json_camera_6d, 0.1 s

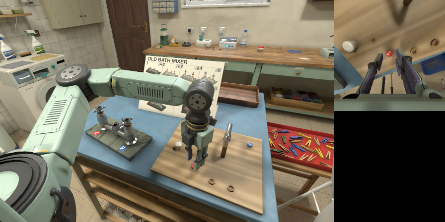R 93 164 555, 3 83 55, 64 41 -65, 33. Base. Camera 508, -4 -83 -56
{"arm": {"position": [0.093, 0.164, 0.555], "rotation": [0.768, -0.376, 0.519, 0.640, 0.407, -0.652], "gripper": 0.033}, "base": [0.000, 0.000, 0.000]}

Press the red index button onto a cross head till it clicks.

{"arm": {"position": [0.094, 0.168, 0.558], "rotation": [0.767, -0.378, 0.518, 0.641, 0.407, -0.651], "gripper": 0.033}, "base": [0.000, 0.000, 0.000]}
